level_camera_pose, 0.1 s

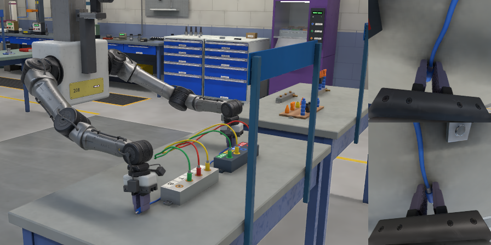R -129 624 1339, 7 98 -16, 88 -14 -45, 14. L 226 626 2020, 5 99 9, -89 0 45, 14. Base. Camera 1460, 0 25 97, 100 -1 0
R468656585507598484588486455014 L556657755505599509411500545014 B500500500

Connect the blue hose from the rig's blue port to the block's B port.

R468656585509598484587485454000 L556656755506600508410501544000
